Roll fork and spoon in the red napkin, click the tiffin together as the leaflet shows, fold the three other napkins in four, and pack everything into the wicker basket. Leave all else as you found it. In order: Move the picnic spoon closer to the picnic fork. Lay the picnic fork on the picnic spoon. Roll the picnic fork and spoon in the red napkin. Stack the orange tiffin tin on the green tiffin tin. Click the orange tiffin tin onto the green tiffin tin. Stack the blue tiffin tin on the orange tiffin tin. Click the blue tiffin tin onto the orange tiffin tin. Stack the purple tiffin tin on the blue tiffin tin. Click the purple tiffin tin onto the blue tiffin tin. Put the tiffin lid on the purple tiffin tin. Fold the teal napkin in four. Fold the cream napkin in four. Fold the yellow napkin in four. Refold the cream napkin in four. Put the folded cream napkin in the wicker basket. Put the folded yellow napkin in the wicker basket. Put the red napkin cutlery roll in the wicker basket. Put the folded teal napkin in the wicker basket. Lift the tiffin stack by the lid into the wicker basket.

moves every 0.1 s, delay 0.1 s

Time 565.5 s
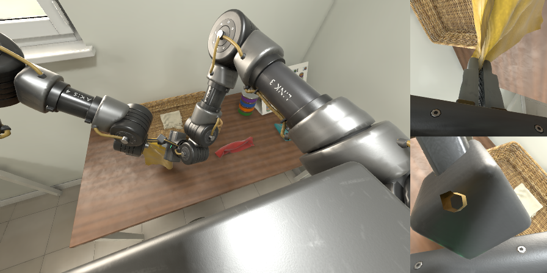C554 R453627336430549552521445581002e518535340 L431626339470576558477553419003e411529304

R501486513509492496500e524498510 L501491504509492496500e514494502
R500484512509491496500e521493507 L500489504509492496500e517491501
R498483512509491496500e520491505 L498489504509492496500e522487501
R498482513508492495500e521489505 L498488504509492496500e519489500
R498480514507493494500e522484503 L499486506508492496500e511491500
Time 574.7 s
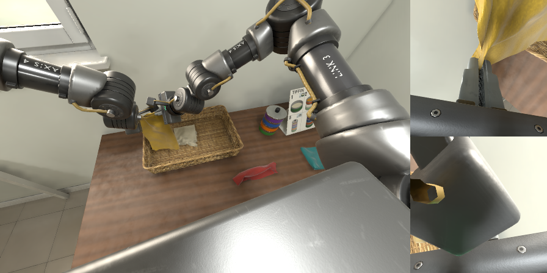C554 R449607357431560540482432572002e547526347 L427612353471573562517568429003e405516298

R496530508496500499500e497524505 L496528508496500498500e488528505
R497531507495500499500e497525504 L496528507496500499500e487533505
R497529508495500499500e501527504 L497528507496500499500
R498524507497500499500e504530504 L498523507497500499500
R499517506498500499500 L499516505498500499500
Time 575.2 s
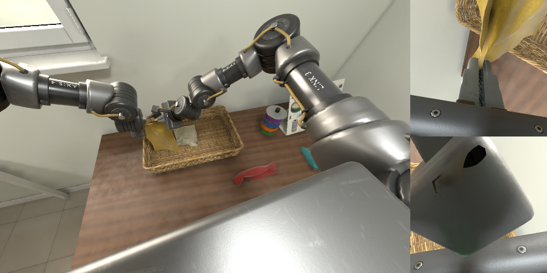C554 R447623362432565535481439577002e546540350 L426627358473578556519562423003e401532301

R500508503 L500508502
R500501499 L500502499499500499500
R500499498500500500500
L499499499500500500500
hold
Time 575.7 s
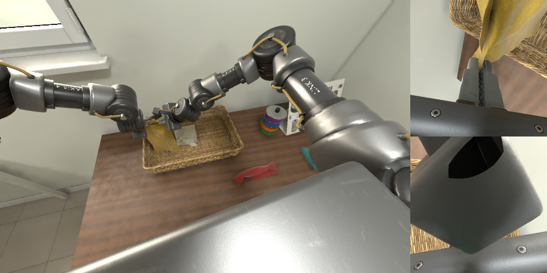C554 R447626363433566534481440578002e547546351 L425630359474580555519560422003e400535302

hold
hold
hold
hold
hold
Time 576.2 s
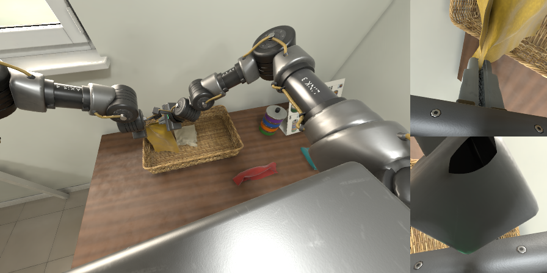C554 R447626363433566534481440578002e546545350 L425630359474579555519560422003e400535302

hold
hold
hold
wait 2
R499502505499500500500 L498503504499500500500
R497504510 L497506509
